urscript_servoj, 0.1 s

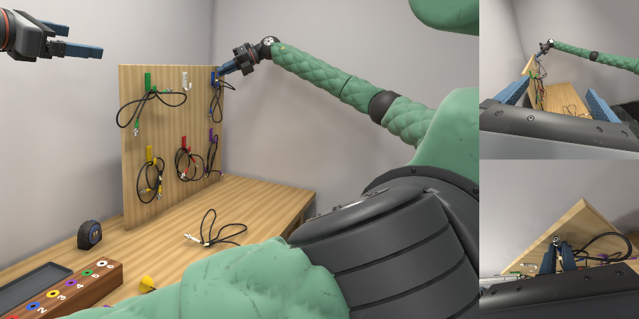R joints 95 47 -70 60 -62 60 6, 1060 -421 470, 59 66 -46, 30 -71 -64, 12. L joints 54 40 -8 110 -65 70 -40, 709 243 538, 18 -98 -7, -94 -15 -31, 110. Torso joints 584. Base. Camera -21 514 522, 69 -67 -27, -69 -72 5
servoj([1.6505, 0.8258, -1.2218, 1.0516, -1.0793, 1.0532, 0.1091]) # right
rq_move(226) # right
servoj([0.9416, 0.7061, -0.1426, 1.9259, -1.1294, 1.2303, -0.6944]) # left
rq_move(0) # left
set_torso([0.584])
set_base([0.000, 0.000, 0.0000])

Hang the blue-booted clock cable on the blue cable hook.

servoj([1.6373, 0.8270, -1.2158, 1.0506, -1.0695, 1.0568, 0.0892]) # right
rq_move(255) # right
servoj([0.9415, 0.7064, -0.1420, 1.9267, -1.1290, 1.2301, -0.6939]) # left
set_base([0.000, 0.000, 0.0002])
